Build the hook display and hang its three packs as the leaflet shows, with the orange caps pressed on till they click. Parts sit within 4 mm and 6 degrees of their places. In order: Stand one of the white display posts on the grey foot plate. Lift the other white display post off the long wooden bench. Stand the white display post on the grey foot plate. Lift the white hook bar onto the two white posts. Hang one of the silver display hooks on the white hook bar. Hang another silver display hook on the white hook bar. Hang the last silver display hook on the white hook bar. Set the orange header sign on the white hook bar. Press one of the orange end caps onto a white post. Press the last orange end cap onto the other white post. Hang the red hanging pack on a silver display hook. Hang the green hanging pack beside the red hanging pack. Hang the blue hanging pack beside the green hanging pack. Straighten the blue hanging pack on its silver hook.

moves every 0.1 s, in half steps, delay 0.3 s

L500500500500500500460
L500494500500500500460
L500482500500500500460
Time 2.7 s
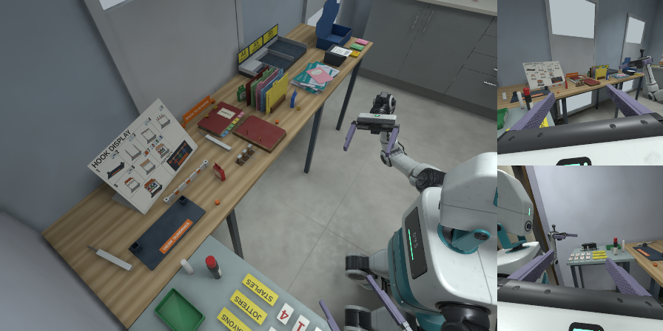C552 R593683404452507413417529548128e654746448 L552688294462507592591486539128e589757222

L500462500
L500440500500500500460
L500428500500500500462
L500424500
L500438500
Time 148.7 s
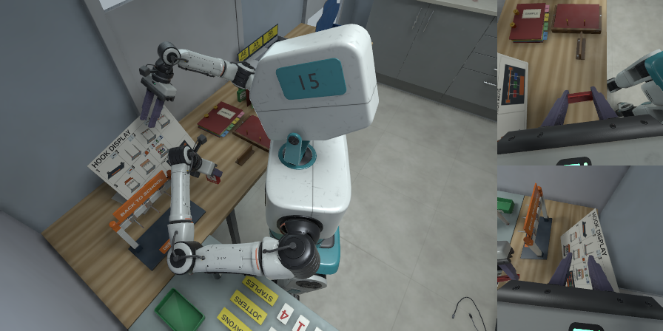C552 R396669436452581466429486569040e487655483 L452716408519589541593497463053e446682310

L472488427496464498500
L472490427496466498500
L472492429497466501500e515502436
L470494432497464501500
L467498433498464499500
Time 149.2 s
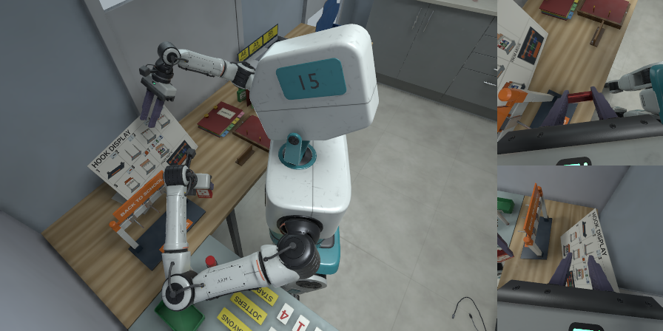C552 R396669436452581466429486569040e487655483 L445712390507590544600495494053e447682293

L463500436499466502500
L460500439499466502500
L456504441499464502500
L450508445500464504500
L446508447502466505500
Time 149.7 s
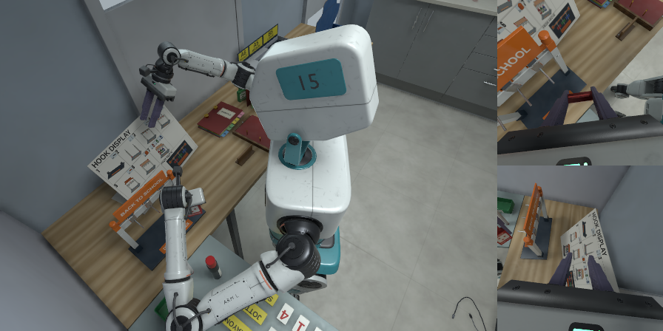C552 R396669436452581466429486569040e487655483 L435711369489590542595497531053e454681273

L444510446503464504500
L442514447501464503500
L441514449502466505500
L441514453502468505500
L444514460502470505500
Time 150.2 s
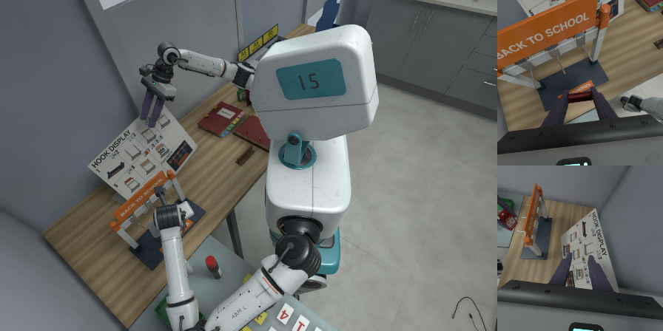C552 R396669436452581466429486569040e487655483 L420713354472589537578499562053e461681263

L448510475500476504500
L454508492501484503500
L464504508
L472502515
L481500515
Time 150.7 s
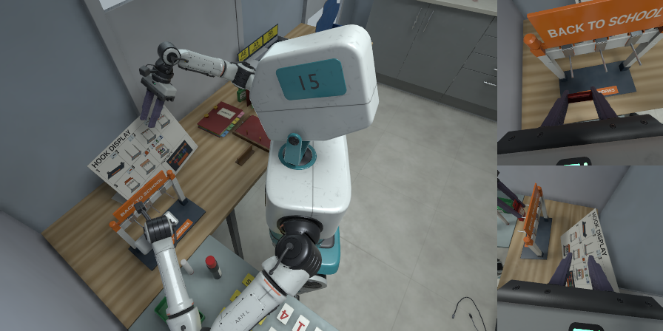C552 R396669436452581466429486569040e487655483 L405717345461587530561500579053e462682261

L488498510
L495498504
hold
hold
hold
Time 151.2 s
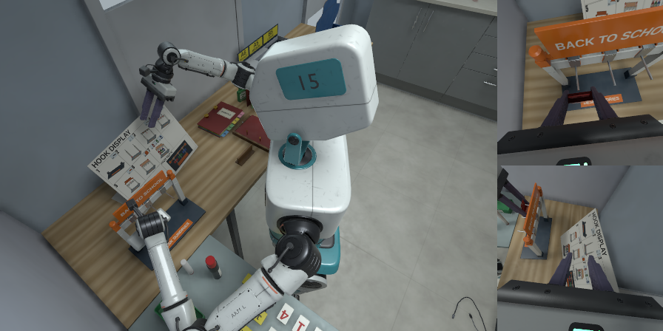C552 R396669436452581466429486569040e487655483 L400717348460587530560500580053e460683265

hold
L496498503502498501500
L494498503
L493498505
L492498507
L492500507
L493500505
L493500505
